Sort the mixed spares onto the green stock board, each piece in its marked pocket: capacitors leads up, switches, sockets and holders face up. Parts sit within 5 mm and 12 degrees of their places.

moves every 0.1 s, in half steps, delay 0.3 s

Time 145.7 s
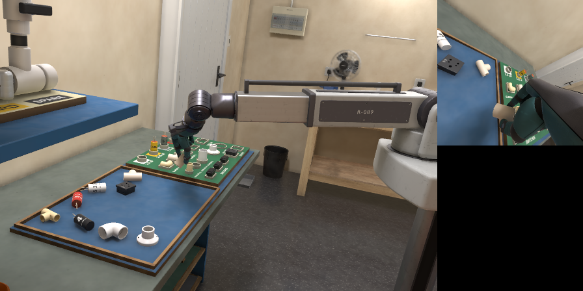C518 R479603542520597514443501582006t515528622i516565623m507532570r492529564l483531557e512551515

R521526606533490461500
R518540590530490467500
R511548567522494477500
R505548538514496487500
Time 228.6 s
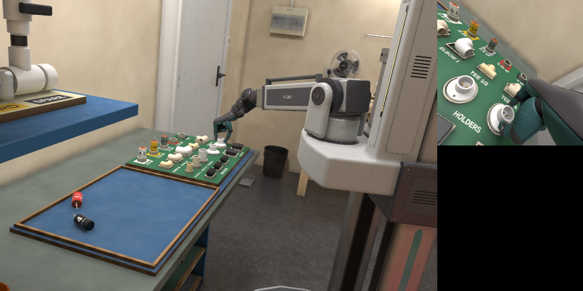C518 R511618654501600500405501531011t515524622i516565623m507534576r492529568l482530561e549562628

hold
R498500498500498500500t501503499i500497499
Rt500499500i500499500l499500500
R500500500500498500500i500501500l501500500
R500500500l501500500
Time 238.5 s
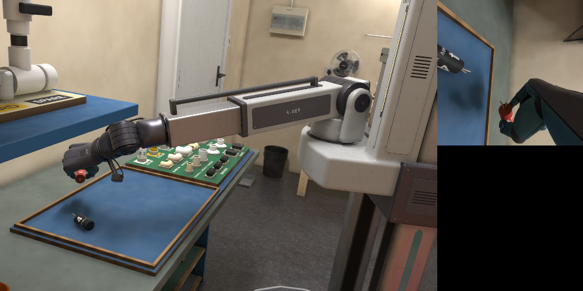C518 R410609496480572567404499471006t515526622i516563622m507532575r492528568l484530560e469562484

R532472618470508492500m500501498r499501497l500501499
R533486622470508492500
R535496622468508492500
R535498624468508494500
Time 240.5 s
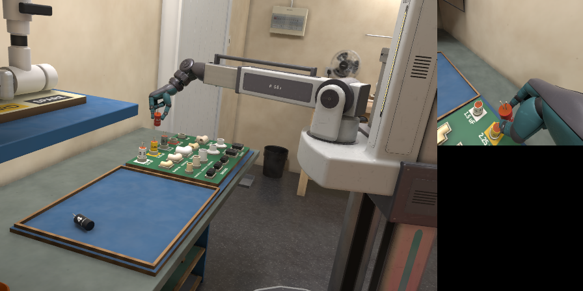C518 R446588612501593463400500496006t515526622i516563622m507533570r492529564l483531556e493542619

R532538610469506500500
R530560598473506499500
R521576573480506500500
R513582546488504500500
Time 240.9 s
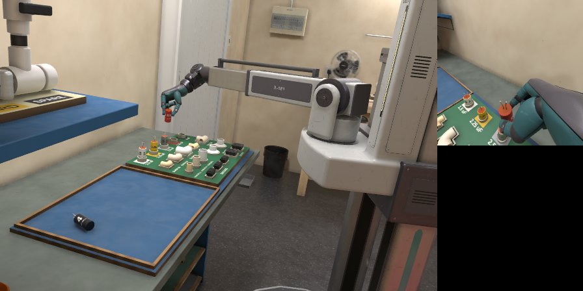C518 R454589636499582443400500501006t515526622i516563622m507533570r492529564l483531556e498549649

R507574523
R502556510500500498500
R498530500
hold
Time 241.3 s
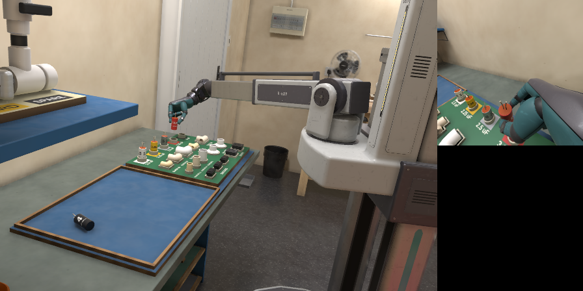C518 R459604652497571430400500505006t515526622i516563622m507533570r492529564l483531556e502566668

R500500498
hold
hold
hold
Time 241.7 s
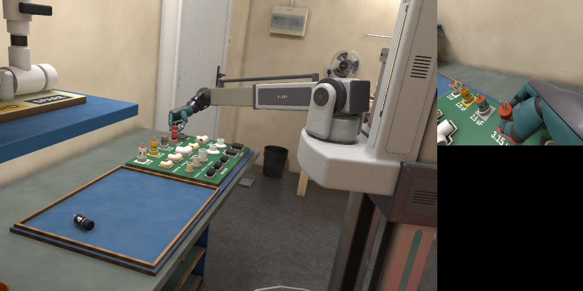C518 R459611653497571430400501505006t515526622i516563622m507533570r492529564l483531556e502573670

R497500496
hold
R497498496
hold
hold
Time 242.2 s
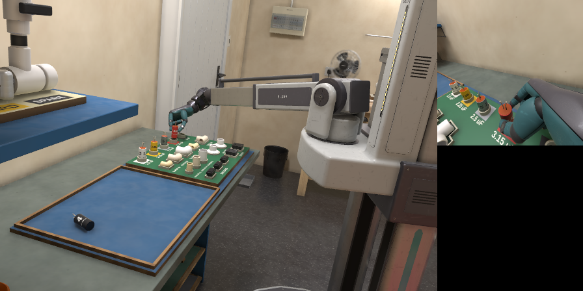C518 R459611653497571430400501505006t515526622i516563622m507533570r492529564l483531556e503573670

hold
R498502500
R496506501
R494508501502500498500
R494510501
R496510501t502514496i501491498r500500499
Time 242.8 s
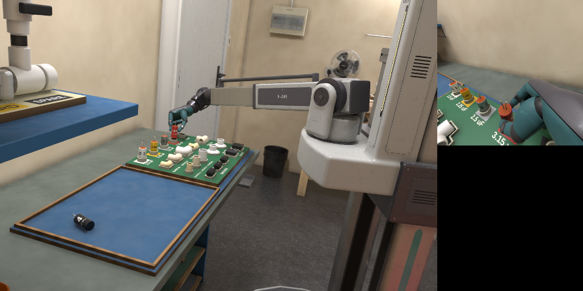C518 R459611653497571430400501505006t515526622i516563622m507533570r492529564l483531556e502573669

R498512500
R498512500
R500512500i502488498
R500512498
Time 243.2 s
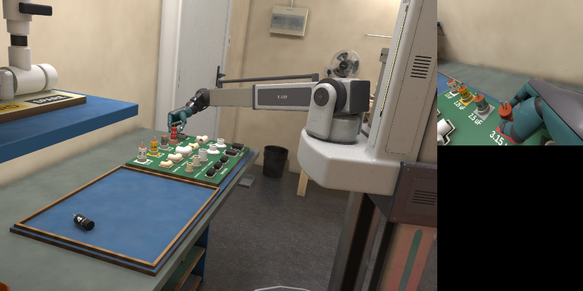C518 R458613653498572430400502505006t515527622i516563622m507533570r492529564l483531556e501574670

R498512498
R498512498
R498508500
hold
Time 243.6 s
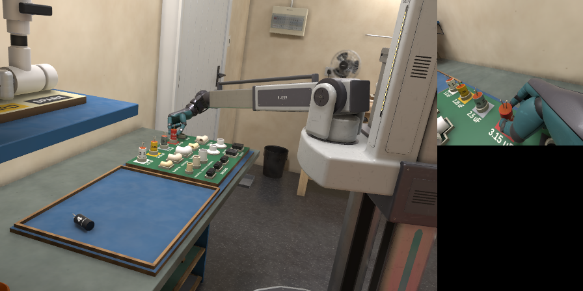C518 R458616653498572430400502505006t516528622i516564622m507533570r492529564l483531556e501576670

hold
Rt500511497i501491498
R498502498500498500500t500505499i500496500
Rt500499500i500501500r500500499
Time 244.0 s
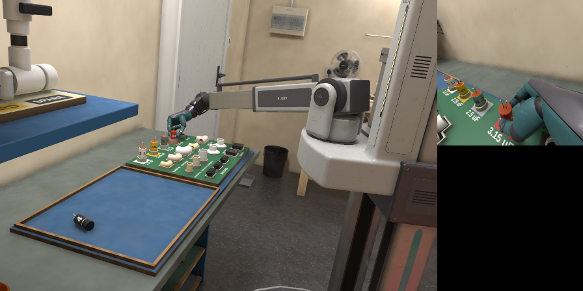C518 R458617653498572430400502505006t517527622i516564622m507533570r492529564l483531556e501578670

Rr500500501
Ri500501500r499500500
Rt500499500i500501500r500500499
Rt500498500i500503500m500500501r500500501l500500501
R500496500t499494499i499508500m500500503r500500503l500500503
R500484500t499493500i499509500m500501510r500499505l500500504
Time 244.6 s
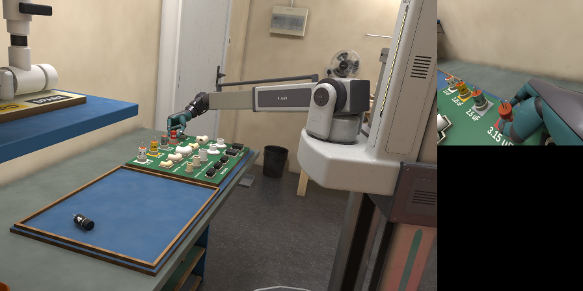C518 R458618653498572430400501504009t517525622i516565623m507533570r492529564l483531556e501578670

R499468496500502498500t499496500m500501506r500501509l500500506
R495446485500500500500t499500500m499500507l500501509
R491432467502496500500m499501506r499503507
R485434434502490500500r499502505l500501506
R478448402502486500500l500500504
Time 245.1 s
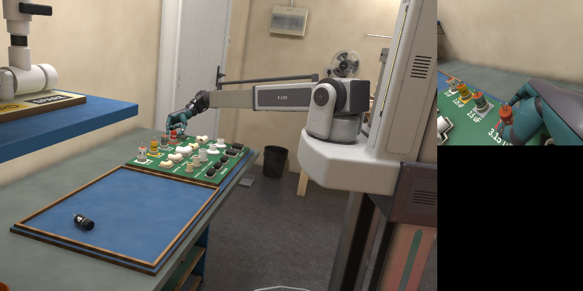C518 R458614653498572430400502504020t516519622i515574623m507534578r492528570l482531560e501575670

R473466385502482500500m500501503l500500503
R472484379502482500500m500501503
R472494379502482502500m500501502
R472498379502480502500m500502502
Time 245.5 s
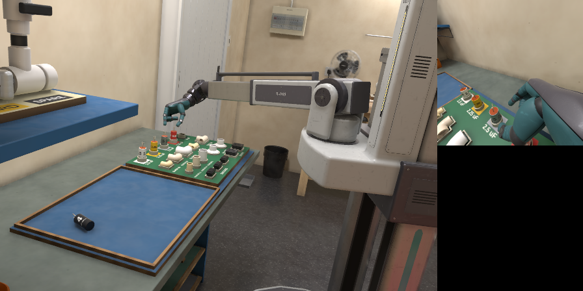C518 R456603644501573431400502500019t515520622i515575623m506534583r491531577l482532568e498563659

R472500379502480502500
R471500377502482500500
R471500377500482502500
R472500379500482502500
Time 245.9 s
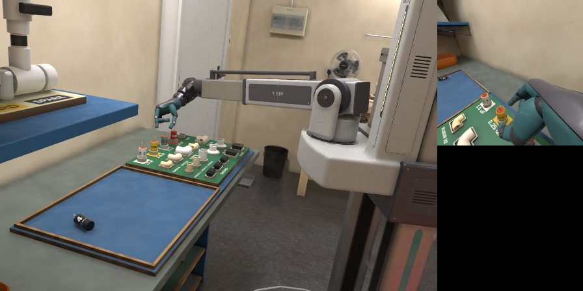C518 R451599616511575434401502485020t515520622i515575623m506535586r491531578l482532570e490560639

R471500377502482502500
R471498377502482502500
R472498379502480502500
R472500379502482502500
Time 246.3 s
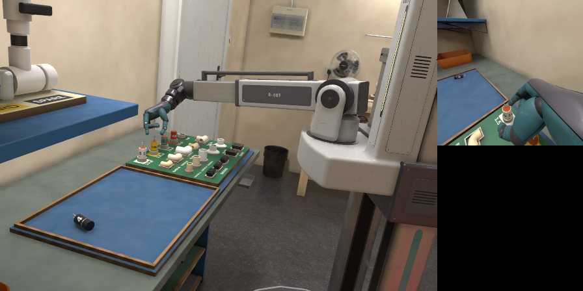C518 R446599590519576438404501472021t515520622i515575623m506537587r491531578l482532570e482560618

R472500379502482502500
R474500379500482502500
R472500379500482502500
R471500377500482502500
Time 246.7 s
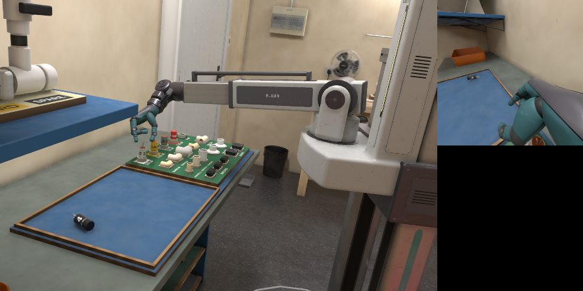C518 R440599565527577443409502459021t515520622i515575623m506537587r491531578l482532570e473559597

R472500379502482502500
R474500379502482502500
R472500379500482502500
R471498377501482504500
